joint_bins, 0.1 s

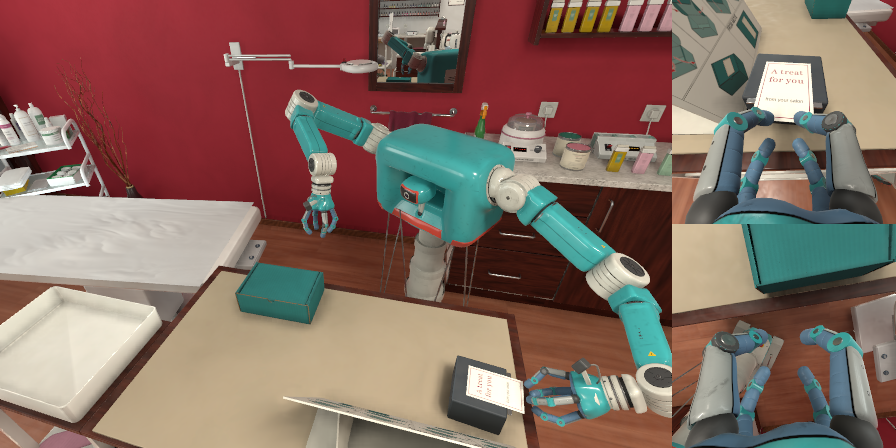R joints 117 53 -104 111 -77 59 6, 455 -123 180, 21 10 -97, -32 -93 -17, 51, tips 0 -32 123, 32 0 123, 0 32 123, -33 0 123. L joints 7 70 5 61 -52 83 -132, 428 573 88, 47 -72 -51, -40 -69 61, 34, tips 0 24 123, 24 0 123, 0 -23 123, -23 0 123. Torso joints 396. Base. Camera 989 631 817, -52 -65 -56, -76 64 -4

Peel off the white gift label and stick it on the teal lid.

128 128 128 128 128 128 128 105 128 128 128 128 128 128 128 128 128 128 128 128 129 127 127 132 127 125 131 68 128 128 128 128 128 128 128 128 128 128 128 128 128 128 128 128
